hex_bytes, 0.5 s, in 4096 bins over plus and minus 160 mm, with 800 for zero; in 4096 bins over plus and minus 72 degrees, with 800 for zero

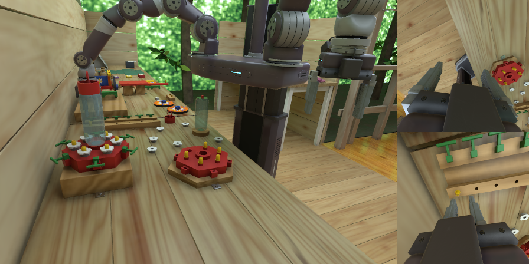R -451 315 984, 2 100 0, 94 -1 34, 30. L 312 138 519, 0 100 -1, -98 0 21, 94. Base. Camera 405, 1 37 93, 100 -4 0

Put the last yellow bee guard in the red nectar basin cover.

86A7988E27FD800806AD37FE8007FF800800800000800800800
